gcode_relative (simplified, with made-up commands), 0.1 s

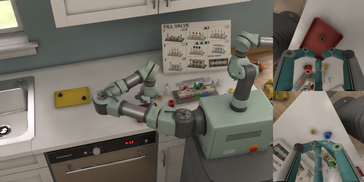R 430 -195 137, 0 0 -100, -45 89 0, 3, tips 0 -9 146, 9 5 146, -8 4 146. L 380 290 67, 0 0 -100, 41 91 0, 19, tips 0 18 132, 15 -8 132, -15 -9 132. Base. Camera -803 541 1312, 72 -11 -69, -17 -99 -2

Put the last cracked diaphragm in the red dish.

T1 G91 G1 X0.4 Y-0.3 Z-0.2 A0.0 B0.0 C0.0 S0.0
T2 G91 G1 X7.9 Y-26.5 Z6.7 A0.0 B-0.2 C-0.5 S19.2
